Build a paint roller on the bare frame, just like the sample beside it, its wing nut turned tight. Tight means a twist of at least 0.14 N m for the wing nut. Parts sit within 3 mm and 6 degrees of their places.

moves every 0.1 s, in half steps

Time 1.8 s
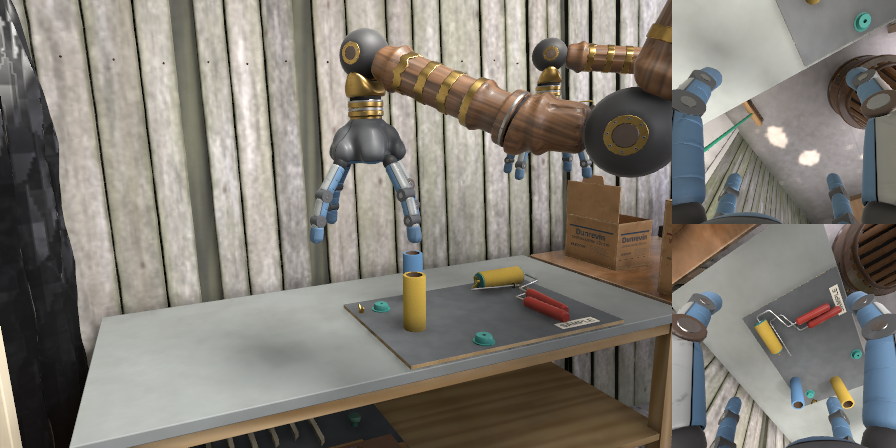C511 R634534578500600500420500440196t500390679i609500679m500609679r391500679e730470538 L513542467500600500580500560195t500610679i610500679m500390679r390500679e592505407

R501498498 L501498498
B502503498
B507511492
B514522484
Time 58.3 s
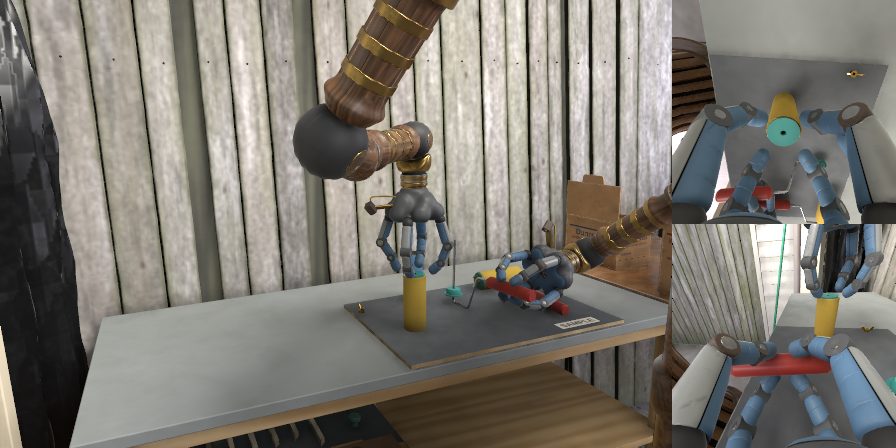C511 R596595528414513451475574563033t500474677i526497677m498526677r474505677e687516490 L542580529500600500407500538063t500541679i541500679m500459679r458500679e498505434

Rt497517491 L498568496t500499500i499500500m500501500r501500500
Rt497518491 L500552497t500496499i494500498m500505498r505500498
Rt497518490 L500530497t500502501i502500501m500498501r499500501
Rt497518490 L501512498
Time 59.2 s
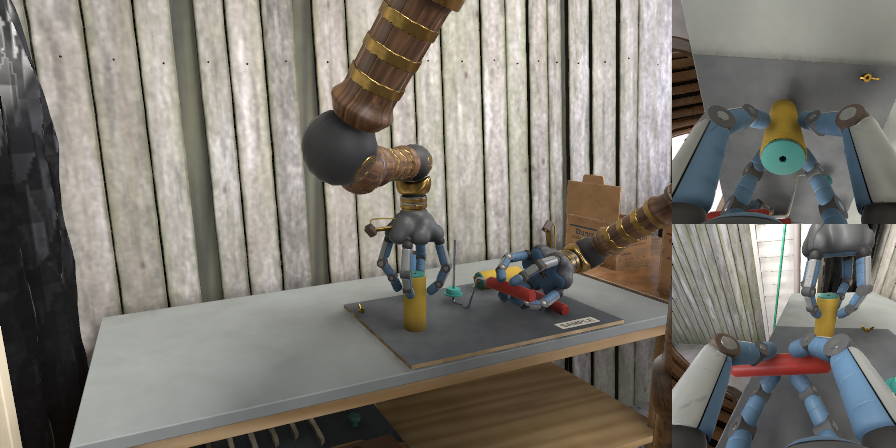C511 R596595528414513451475574563033t500474677i526497677m498526677r474505677e687516490 L542592529500600500407500538054t500537679i537500679m500463679r462500679e501507433

Rt497517491 Lt500495500i495500500m500504500r504500500
Rt497517490 Lt500495500i495500500m500505500r504500500
Rt497517490 Li495500500m500505500r504500500
Rt497517490 Lt500499500i498500500m500501500r501500500
Rt497517491 Lt500496498i493500497m500507497r506500498
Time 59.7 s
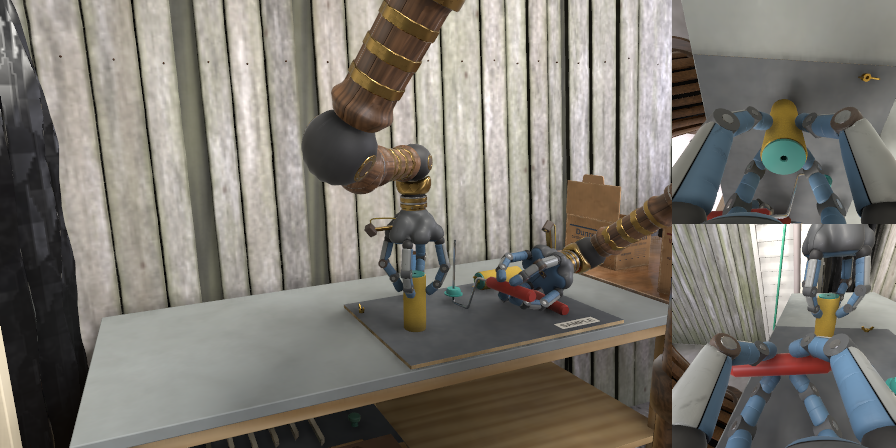C511 R596595528414513451475574563033t500474677i526497677m498526677r474505677e687516490 L542592529500600500407500538049t500534679i534500680m500465680r465500679e501507433

Rt497517491 Lt500492496i488500494m500512494r512500495
Rt497517491 Lt500489495i485500493m501515493r515500493
Rt497517491
Rt497517490 Lr514499494
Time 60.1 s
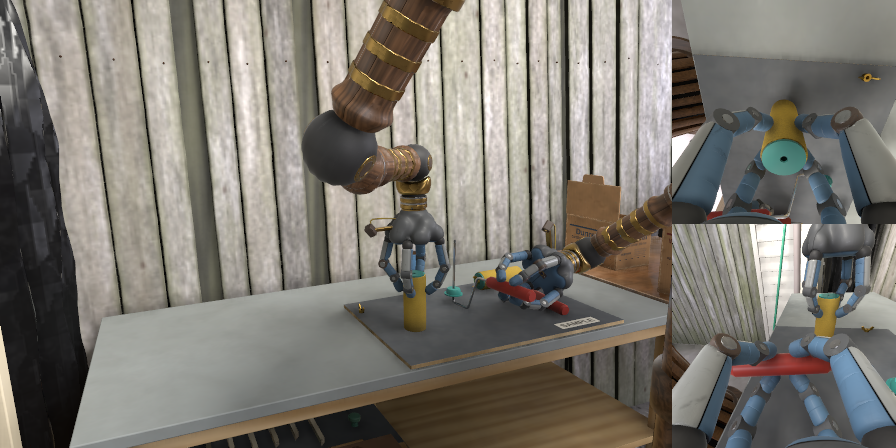C511 R596595528414513451475574563033t500474677i526497677m498526677r474505677e687516490 L542592529500600500407500538046t500533679i532500679m500467678r466500678e501507433

Rt497517490
Rt497517490
Rt497517491
Rt497517491 L500496497
Rt497517491 L500484497
Rt497517491 L501464498
Rt497517491 L503436500500498500500
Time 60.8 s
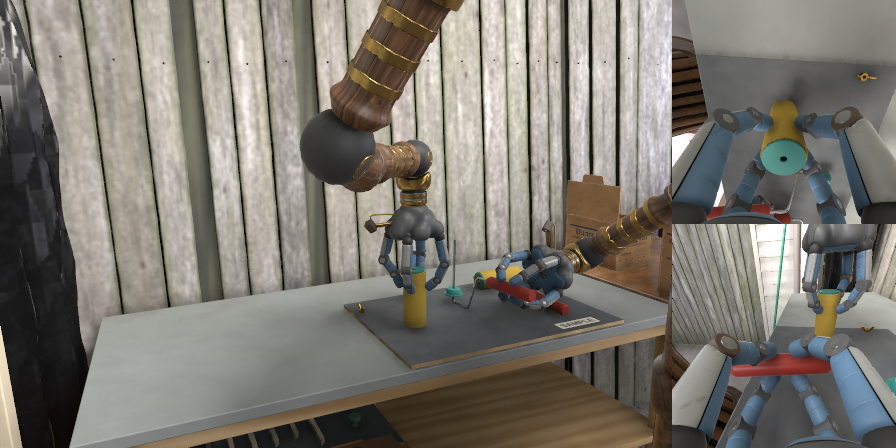C511 R596595528414513451475574563033t500474677i526497677m498526677r474505677e687516490 L542589529500600500407500538046t500533679i532500679m500467678r466500678e500507433

Rt497517491 L503414502500494500500
Rt497517490 L505402504500492500500
Rt497517490 L508398509499490502500
Rt497517491 L515398513499488502500
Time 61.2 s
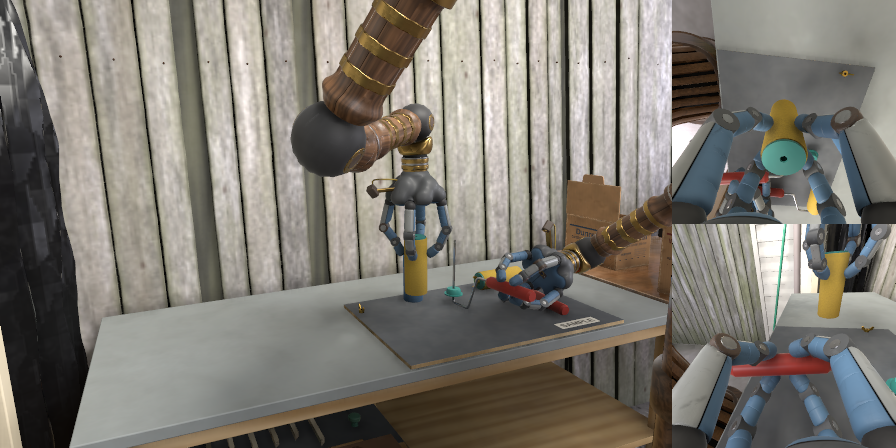C511 R596595528414513451475574563033t500474677i526497677m498526677r474505677e686516490 L543568530500600501405499532046t500533679i532500679m500467678r466500678e497503436

Rt497517491 L521402523500488500500
Rt497517491 L534416538500488500500
Rt497517491 L548432553499488502500e519462586
Rt497517491 L560450564499488502500e530460594
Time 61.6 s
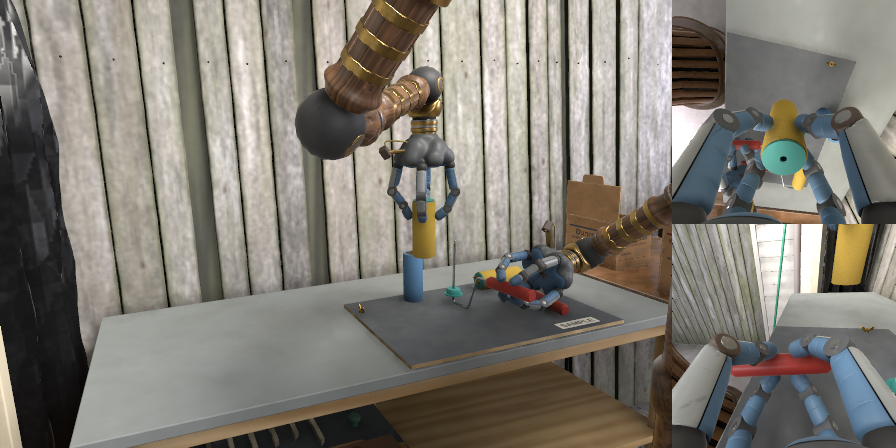C511 R596595528414513451475574563033t500474677i526497677m498526677r474505677e686516490 L550550539499600500403499523046t500533679i532500679m500467678r466500678e499497449

Rt497517490 L564466572500488500500e541462590
Rt497517490 L567478574501490498500
Rt497517491 L567480574503490500500
Rt497517491 L567486571503490500500
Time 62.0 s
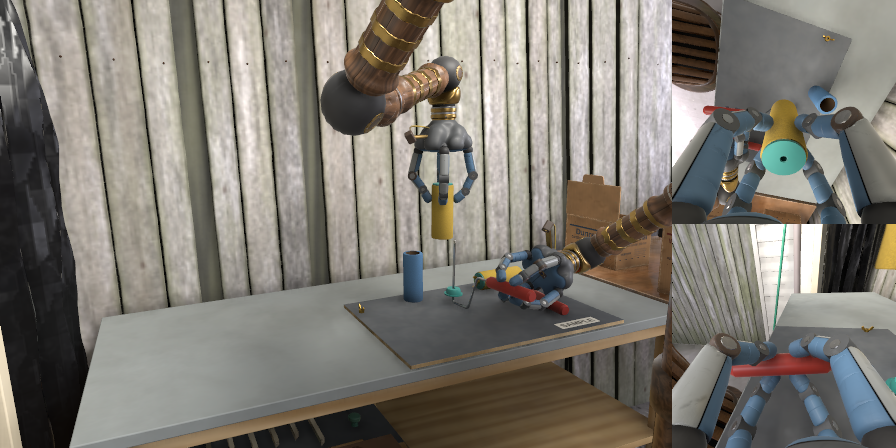C511 R596595528414513451475574563033t500474677i526497677m498526677r474505677e686516490 L564544555499600500401499515046t500532679i532500679m500467678r466500678e510489469

Rt497517491 L562500568503490500500
Rt497517491 L540538547503492500500
Rt497517491 L516578522
Rt497517491 L501600506
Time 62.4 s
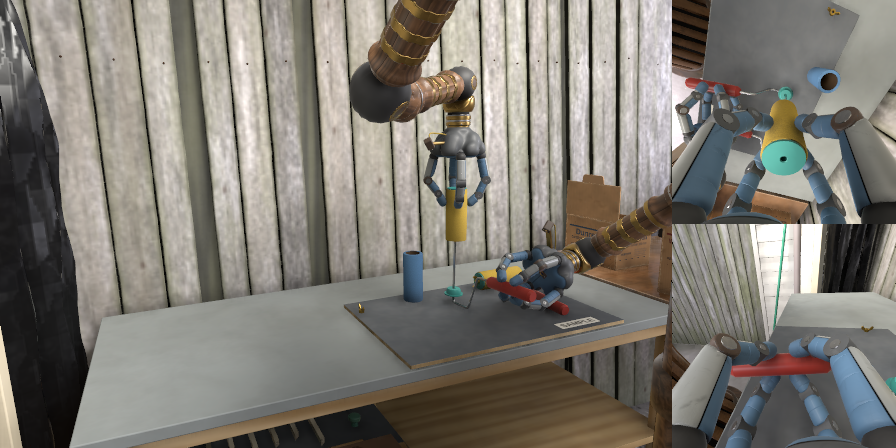C511 R596595528414513451475574563033t500474677i526497677m498526677r474505677e686516490 L574552567498600499400498509046t500532679i532500679m500467678r466500678e521486478

Rt497517491 L494602498e520522490
Rt497517491 L494596495e519518491
Rt497517490 L495584496e519516494
Rt497517490 L496560495
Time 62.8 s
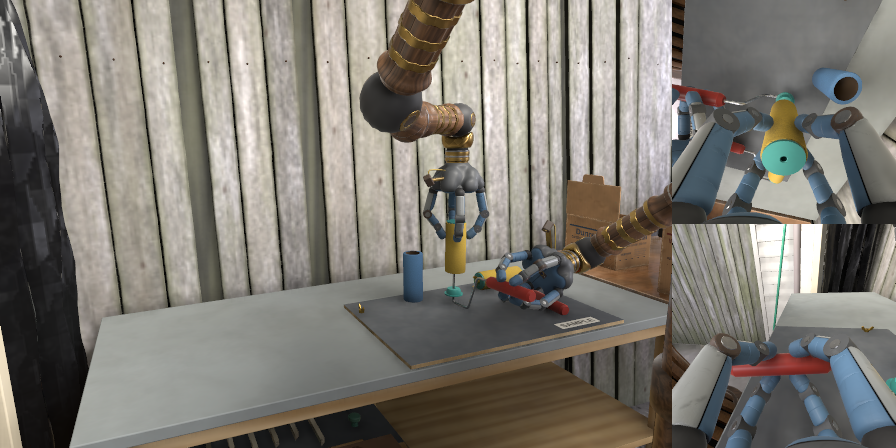C511 R596595528414513451475574563033t500474677i526497677m498526677r474505677e686516490 L574573567499600500400499509046t500532679i532500679m500467678r466500678e525490476

Rt497517491 L496536495
Rt497517491 L496524495502500501500
Rt497517491 L498522496
Rt497517491 L497522498
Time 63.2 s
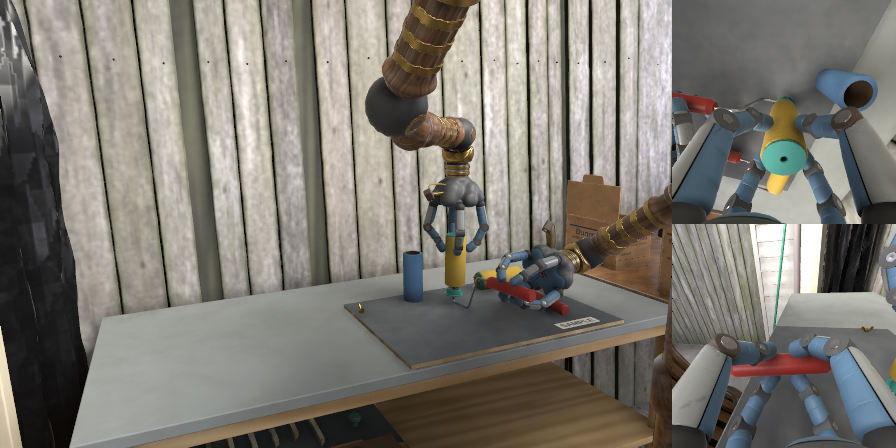C511 R596595528414513451475574563033t500474677i526497677m498526677r474505677e687516490 L574580567498600500400498509046t500532679i532500679m500467678r466500678e527492475

Rt497517491 L497522498t500493497i489501496m501510496r510500496
Rt497517491 L498520496t500498499i496500499m500504499r504500499
Rt497517490 L500516497t500501500i501500500m500499500r499500500
Rt497517490 L500508497t500501500m500499500r499500500
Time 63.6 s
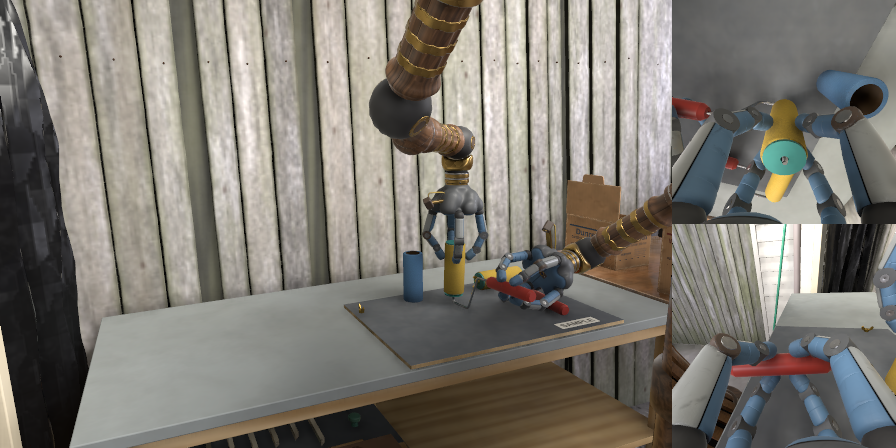C511 R596595528414513451475574563033t500474677i526497677m498526677r474505677e687516490 L573585567498600500400498509048t500534679i533500679m500466679r465500679e529493475

Rt497517491 Lt500502500i502500500m500498500r498500500
Rt497517491 Lt500502500i502500500m500498500r498500500
Rt497517491 Lt500506500i506500500m500495500r494500500
Rt497517491 Lt500510500i511500500m500490500r490500500
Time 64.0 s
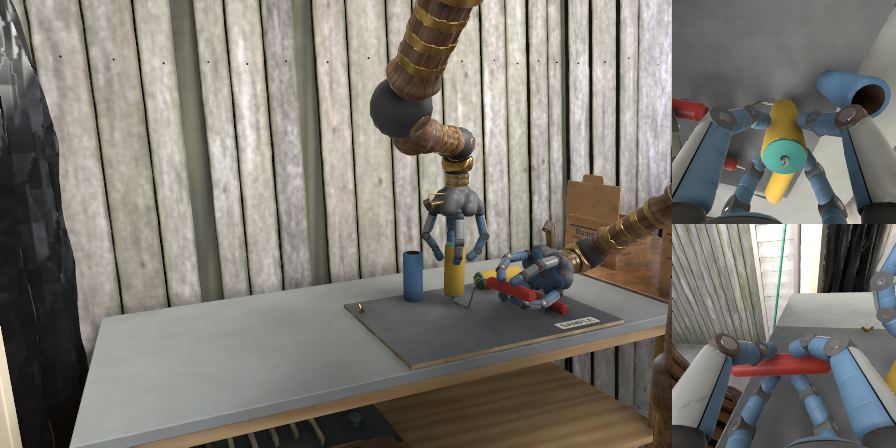C511 R596595528414513451475574563033t500474677i526497677m498526677r474505677e687516490 L573585567498600500400498509057t500539679i538500679m500462679r461500679e529493475

Rt497517491 Lr492500500
Rt497517491
Rt497517491
Rt497517491
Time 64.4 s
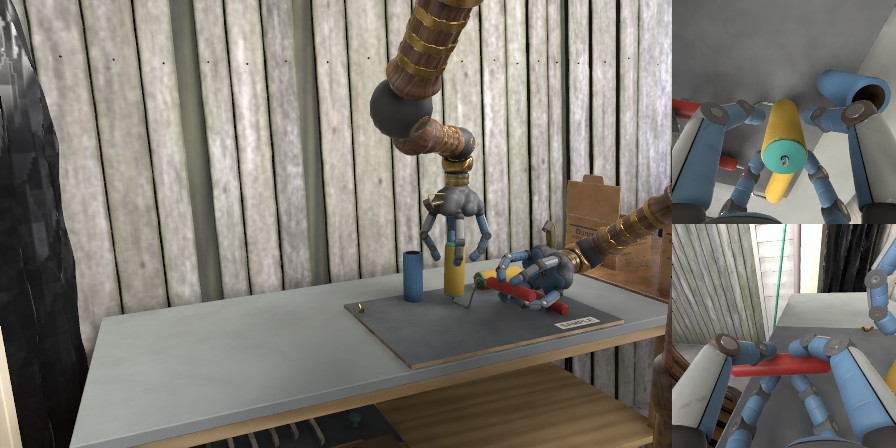C511 R596595528414513451475574563033t500474677i526497677m498526677r474505677e687516490 L574585567498600500400498509071t500545679i546500679m500454679r455500679e529493475

Rt497517490 L500484497
Rt497517490 L500464497
Rt497517491 L498434496
Rt497517491 L498408496500498500500t500498500i497500500m500503500r502500500
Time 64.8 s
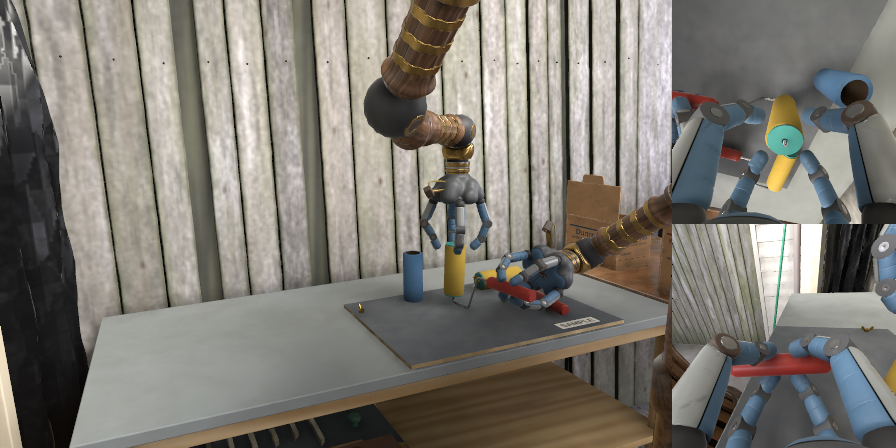C511 R596595528414513451475574563033t500474677i526497677m498526677r474505677e687516490 L574575567498600501400498509072t500545679i546500679m500454679r455500679e526492475

Rt497517491 L488396496500490500500t500492500i491500500m500508500r508500500e470476510
Rt497517491 L471396496498480499500t500488500i487500500m500512500r512500500
Rt497517491 L445418494498472499500t500488500i487500500m500513500r512500500
R501498496498500499500t497517491 L419448492498466499500t500489500i488500500m500513500r512500500
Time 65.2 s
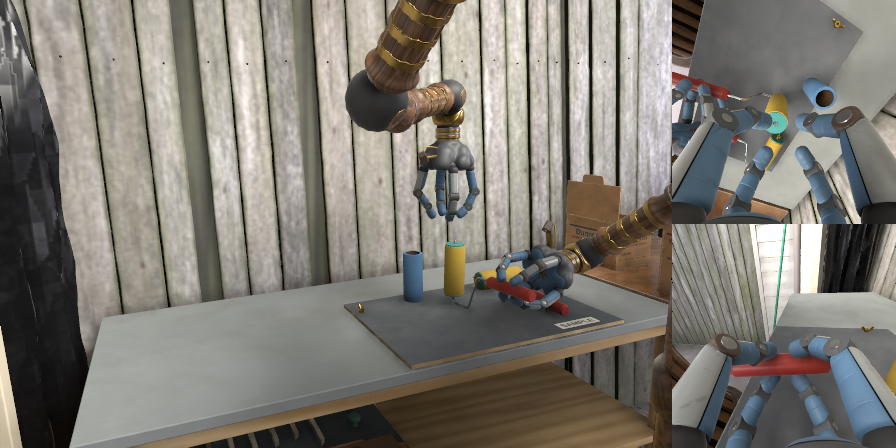C511 R596595528414513451475574563033t500474677i526497677m498526677r474505677e686516490 L565555566499600501400499492046t500532679i533500680m500466679r466500679e518489474

Rt497517491 L400474491498464499500t500497499i494500498m500505498r505500498
Rt497517491 L391490489500466500500t500499500i497500499m500502499r502500500
Rt497517491 L390498488500466500500t500499499i498500499m500502499r501500499e459502472
Rt497517491 L391500489500466500500t500495499i493500498m500507498r506500498
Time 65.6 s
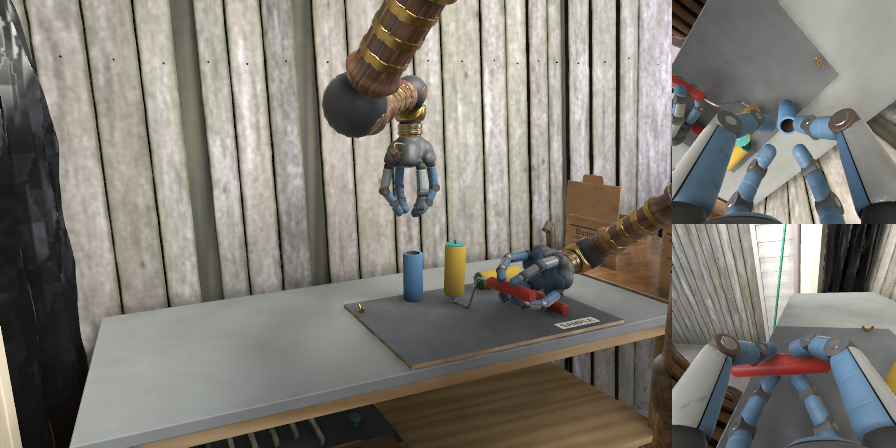C511 R596595528414513451475574563033t500474677i526496677m498526677r474505677e687516490 L542553564499600501406500466038t500529678i528500678m500471678r471500678e509491466

Rt497517491 L391502489500466500500t500499500i499500500m500500501r501500500
Rt497517491 L397510488500466500500i499500500m501500500r500499500
Rt497517491 L408526489499464502500t500497499i495500498m500504498r505500498
Rt497517490 L424546491499462502500t500501501i502500501m500499501r498500501
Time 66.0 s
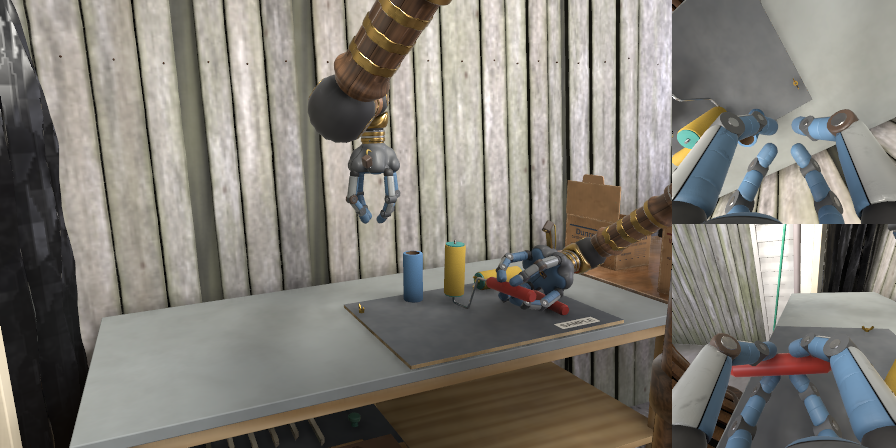C511 R596595528414513451475574563033t500474677i526496677m498526677r474505677e687516490 L522557563500600500417500445034t500527678i525500678m500474678r473500677e503493460

Rt497517490 L445570494500464500500t500497499i497500499m500504499r503500499
Rt497517491 L464588495502464501500t500494498i492500497m500508497r508500497
Rt497517491 L479600495502464501500t500501500i502500501m500499501r498500501e523514502
R500496497t497517491 L486604495502466501500t500502501i505500502r497500502e526510509
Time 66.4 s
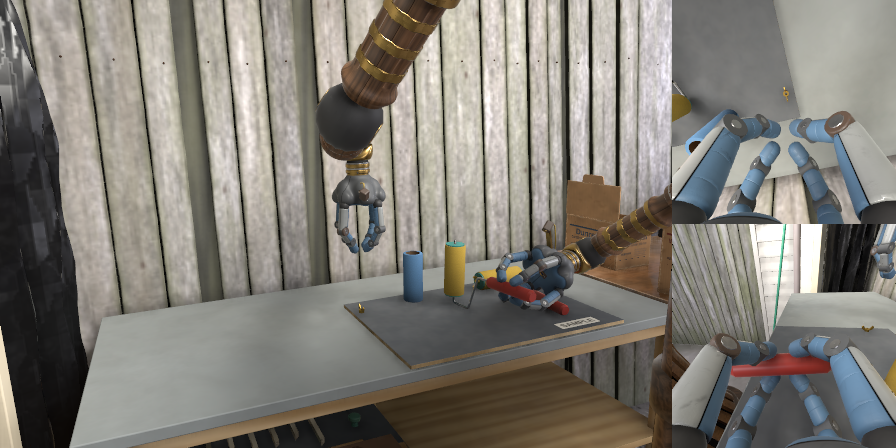C511 R596595528414513451476574563033t500474677i526496677m498526677r474505677e687516490 L513575562500600499435500424024t500523677i520500676m500479676r478500676e506496458

Rt497517491 L491602496502468501500
Rt497517491 L492598497502470501500t500501501
Rt497517490 L494576498502476501500
Rt497517490 L497550498502484501500
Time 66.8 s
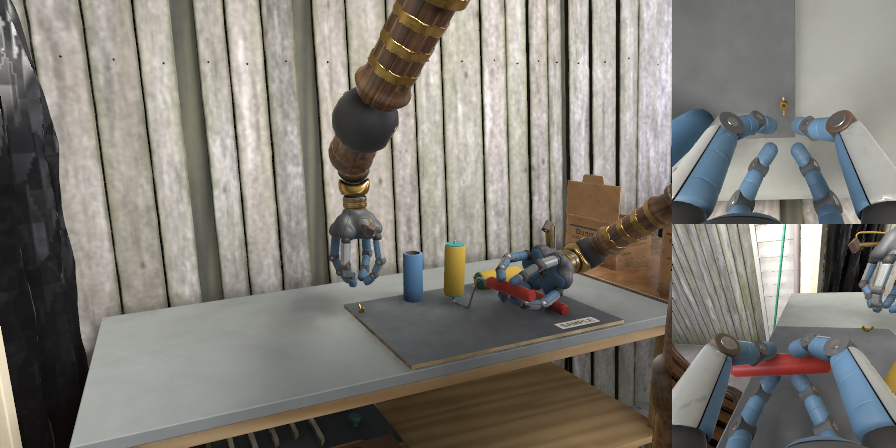C511 R596595528414513451476574563033t500474677i526496677m498526677r474505677e687516490 L510598562500600499455499410033t500527679i526500679m500474679r473500678e513498461

Rt497517490 L500522497
Rt497517491 L501504498502498501500
Rt497517491
Rt497517491 L500498497
Rt497517491
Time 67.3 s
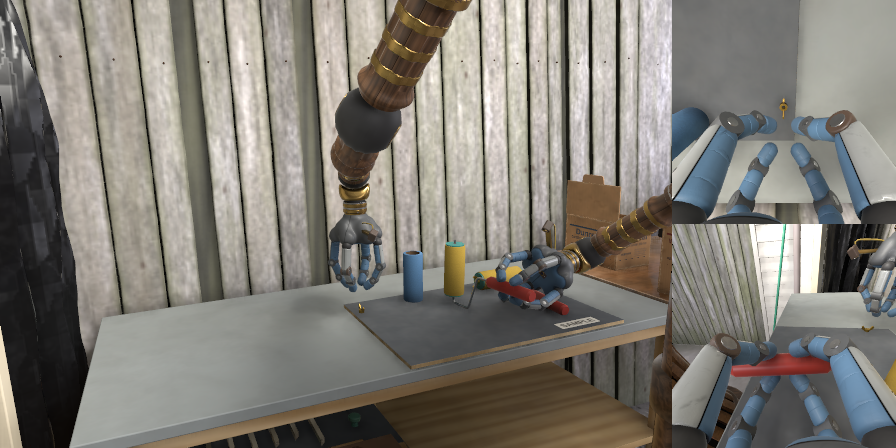C511 R596595528414513451476574563033t500474677i526497677m498526677r474505677e687516490 L510599562500600499457499410034t500527679i526500679m500474679r473500678e514498462

Rt497517491
Rt497517490 L502502494t500495500i496500500m500504500r504500500
Rt497517490 L504510488
Rt497517491 L507522480i496500500r504500500
Rt497517491 L510538473t500499499i498500499m500502499r502500499
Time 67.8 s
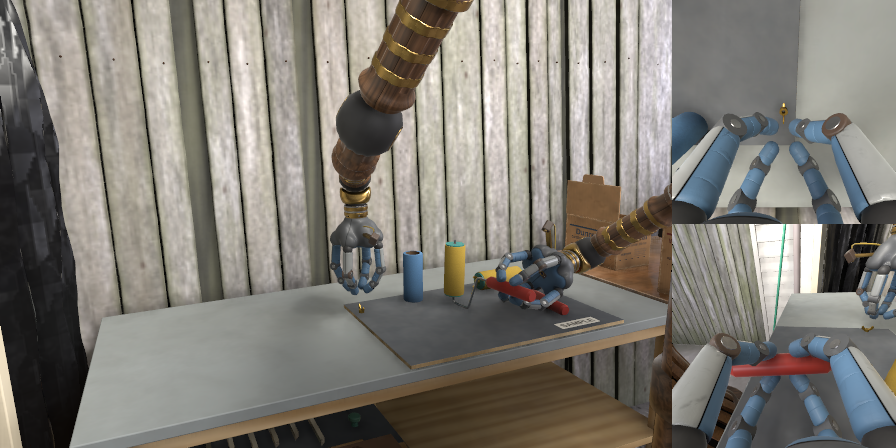C511 R596595528414513451475574563033t500474677i526497677m498526677r474505677e687516490 L510601560500600499457500410026t500523679i523500679m500477679r476500679e514499460

Rt497517491 L510546473t500499500i499500500m500501500r501500500
Rt497517491 L505542484502498501500
Rt497517491 L502532494t500500501
Rt497517490 L500522497501500498500
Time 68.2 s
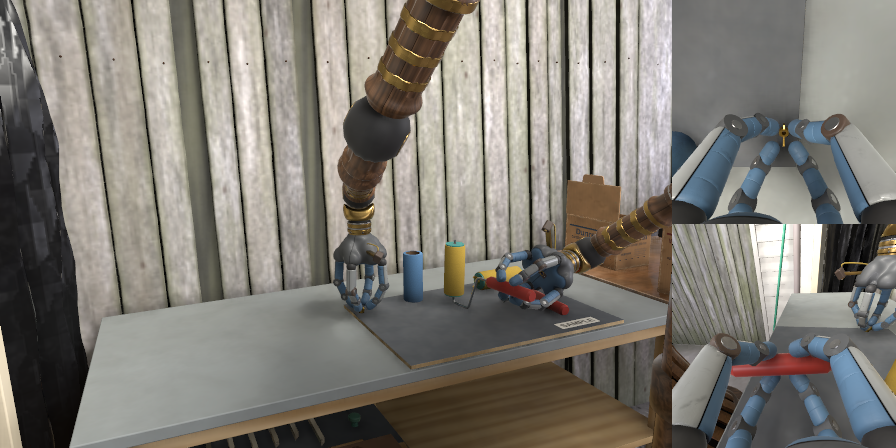C511 R596595528414513451476574563033t500474677i526497677m498526677r474505677e687516490 L512612556500600500458500409024t500522679i522500679m500478679r477500679e517501460

Rt497517490 L501512498
Rt497517491 L501504496
Rt497517491
Rt497517491
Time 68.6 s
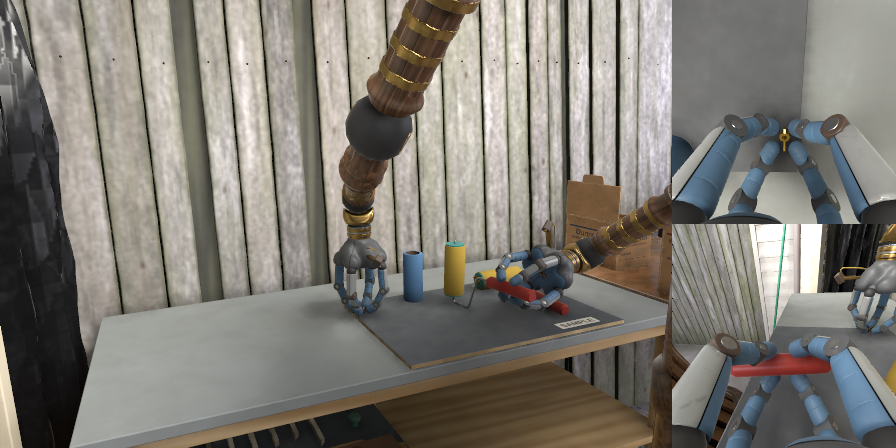C511 R596595528414513451475574563033t500474677i526497677m498526677r474505677e687516490 L512614556500600500458500409024t500521679i522500679m500478679r477500679e518501460

Rt497517491 L500500497t500495500i495500500m500505500r504500500
Rt497517491
Rt497517490 Lt500494500i495500500m500505500r505500500
Rt497517490 Lt500494500i495500500m500505500r505500500
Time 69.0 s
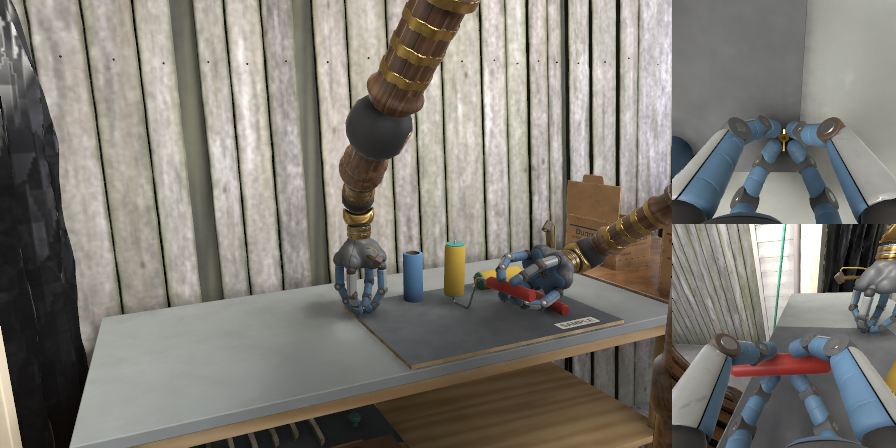C511 R596595528414513451475574563033t500474677i526497677m498526677r474505677e686516490 L512614556500600500458500409015t500517679i518500679m500482679r481500679e518501461

Rt497517491 Lt500494500i495500500m500505500r505500500
Rt497517491 Lt500494500i495500500m500506500r505500500
Rt497517491 Lt500499499i499500499m500501499r505500500
Rt497517491 Lt500496498i496500498m500504498r503500499
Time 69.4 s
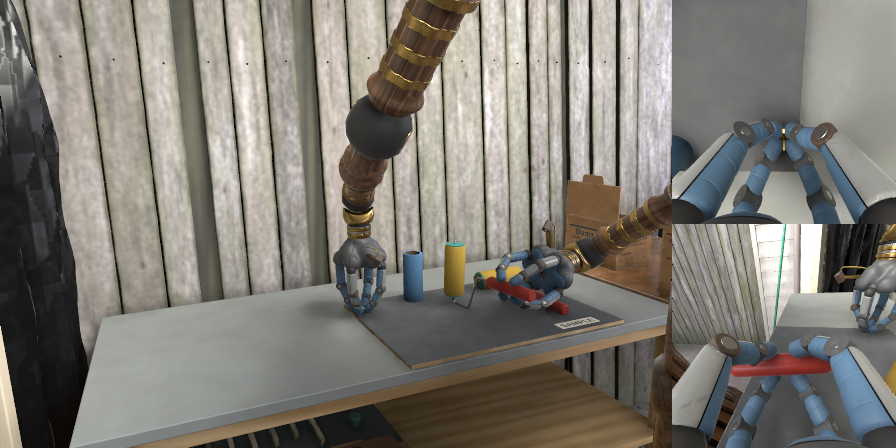C511 R596595528414513451476574563033t500474677i526497677m498526677r474505677e686516490 L512613556500600500458500409009t500514681i515500680m500485680r485500680e518501461

Rt497517491 Li497500498r502500498
Rt497517490 Lt500496498
Rt497518490
Rt497517490
Rt497517491
Rt497517491 L501494498
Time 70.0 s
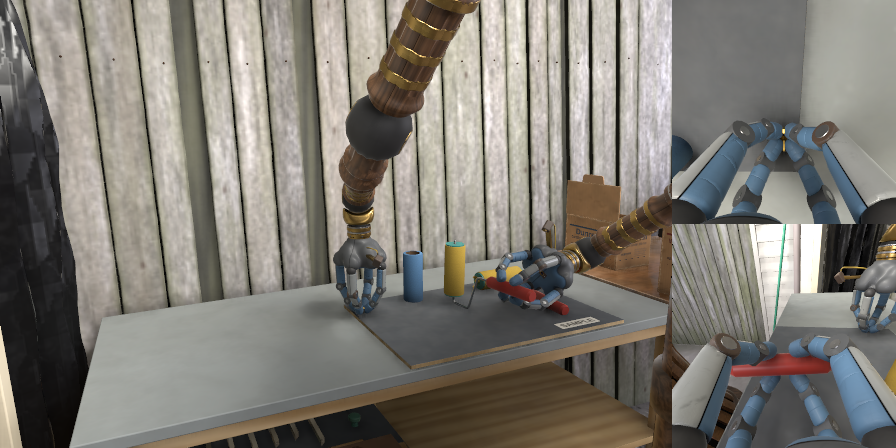C511 R596595528414513451475574563033t500474677i526497677m498526677r474505677e686516490 L512613556500600500458500409009t500514680i515500679m500485680r485500679e518501461

Rt497517491 L502480497
Rt497517491 L502458497500496500500
Rt497517490 L504430498500488500500e479502482
R501498496t497517490 L508412499500480500500e476500482
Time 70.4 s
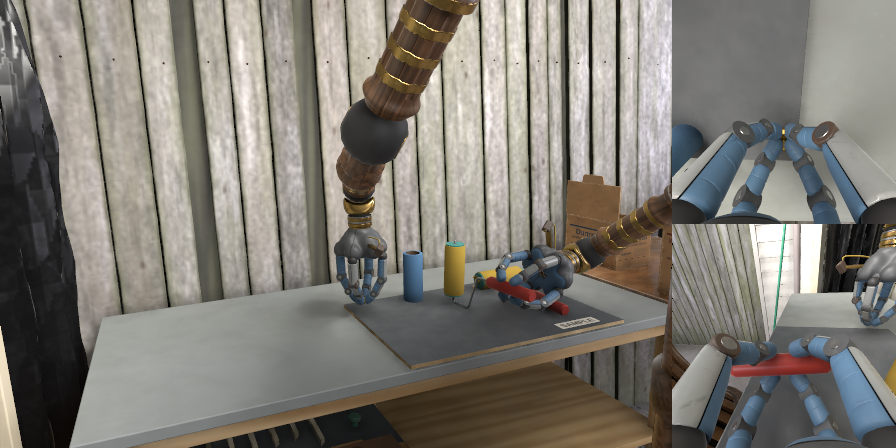C511 R596595528414513451475574563033t500474677i526496677m498526677r474505677e687516490 L513607557500600500460500408009t500513680i515500679m500485680r485500679e515502456

Rt497517491 L510404500500474500500
Rt497517491 L516402502500470500500
Rt497517491 L526404505500468500500
Rt497517491 L538412506497468500500
